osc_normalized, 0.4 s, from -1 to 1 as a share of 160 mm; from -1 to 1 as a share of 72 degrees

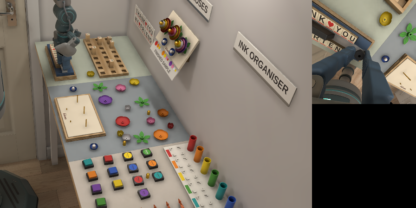R 432 -59 914, 1 0 -100, 2 -100 0, 24. Base. Camera -222 -1349 1886, 54 57 -62, 79 -60 13

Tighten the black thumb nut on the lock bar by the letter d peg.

[0.001, 0.002, 0.000, 0.000, -0.001, 0.003, 0.13, 0.000, 0.000, 0.000]
